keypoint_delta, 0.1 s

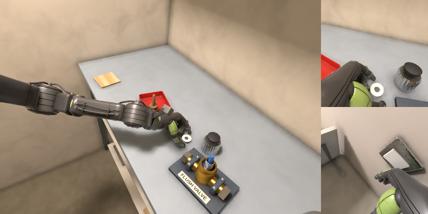R 283 147 104, 61 7 79, 78 -25 -58, 96, tips 15 -12 123, 21 106 124, 4 106 125, -13 107 122, -28 104 102. L 120 525 419, 61 74 -29, -43 0 -90, 34, tips 16 -13 125, 15 -80 126, 6 -43 74, -10 -40 66, -22 -39 60. Camera 1359, 4 67 74, 100 -6 0

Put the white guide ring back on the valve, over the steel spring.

R500500500 L500500499508500516494500486t499488500i500512500m500500499r500500500l500500500
